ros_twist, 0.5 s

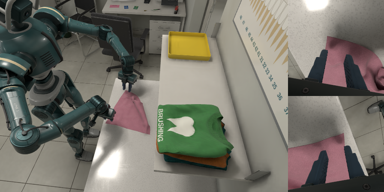R 422 -212 957, 4 21 -98, -97 23 1, 31. L 497 18 953, -9 -18 -98, 92 -40 -1, 31. Base. Camera 663 -710 1813, -5 62 -78, 100 7 0

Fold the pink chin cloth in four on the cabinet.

right_twist: {linear: {x: 0.010, y: 0.004, z: -0.059}, angular: {x: 0.00, y: 0.00, z: 0.00}}
right_gripper: {position: 0.031}
left_twist: {linear: {x: 0.004, y: -0.002, z: -0.053}, angular: {x: 0.00, y: 0.00, z: 0.00}}
left_gripper: {position: 0.031}
cmd_vel: {linear: {x: 0.000, y: 0.000}, angular: {z: 0.000}}
